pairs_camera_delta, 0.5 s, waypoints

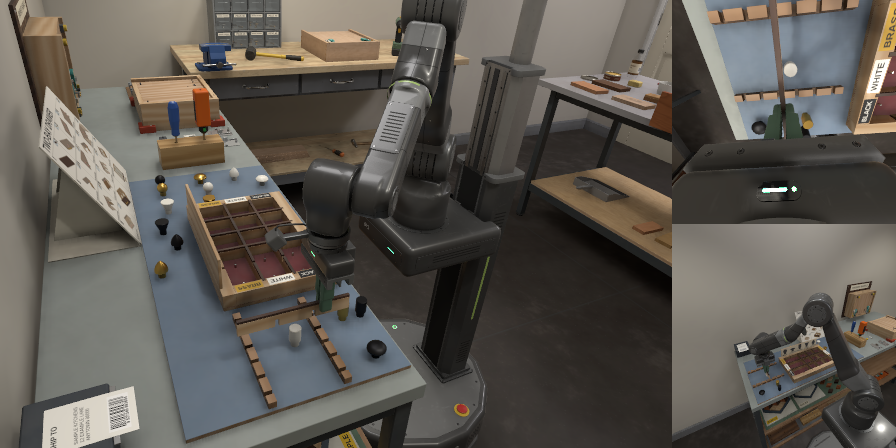R -21 135 843, -6 85 52, -42 -49 76, 5. Base. Camera 660, 6 -85 -52

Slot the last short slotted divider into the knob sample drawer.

position x=-42 y=-76 z=+146 rotation rx=+5.2 ry=-1.0 rz=+2.4 grip=-5 | base forward=+0 left=+0 turn_left=+0.0
